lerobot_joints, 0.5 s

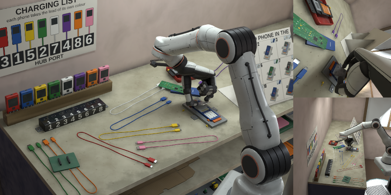R joints 28 32 92 -72 102 55, 420 -354 35, -49 20 -85, -35 -94 -2, 21, tips 24 36 155, 24 95 156, 9 62 102, -14 58 90, -31 56 82. Torso joints 422. Camera -144 1156 1139, 39 -72 -57, -85 -52 8
{"j1.pos": 28.0, "j2.pos": 32.5, "j3.pos": 91.7, "j4.pos": -71.5, "j5.pos": 101.5, "j6.pos": 54.5, "grip.pos": 16, "thumb_x.pos": 23.8, "thumb_y.pos": 36.1, "thumb_z.pos": 154.7, "index_x.pos": 24.0, "index_y.pos": 95.0, "index_z.pos": 156.1, "middle_x.pos": 8.8, "middle_y.pos": 62.1, "middle_z.pos": 101.7, "ring_x.pos": -13.8, "ring_y.pos": 57.9, "ring_z.pos": 90.1, "little_x.pos": -30.6, "little_y.pos": 56.0, "little_z.pos": 81.5, "t1.pos": 421.6}

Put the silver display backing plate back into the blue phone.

{"j1.pos": 28.1, "j2.pos": 30.7, "j3.pos": 93.4, "j4.pos": -71.6, "j5.pos": 101.5, "j6.pos": 54.4, "grip.pos": 14, "thumb_x.pos": 24.0, "thumb_y.pos": 37.2, "thumb_z.pos": 154.4, "index_x.pos": 23.9, "index_y.pos": 94.0, "index_z.pos": 155.6, "middle_x.pos": 8.8, "middle_y.pos": 62.2, "middle_z.pos": 101.9, "ring_x.pos": -14.7, "ring_y.pos": 57.9, "ring_z.pos": 89.6, "little_x.pos": -30.2, "little_y.pos": 56.1, "little_z.pos": 81.6, "t1.pos": 421.6}
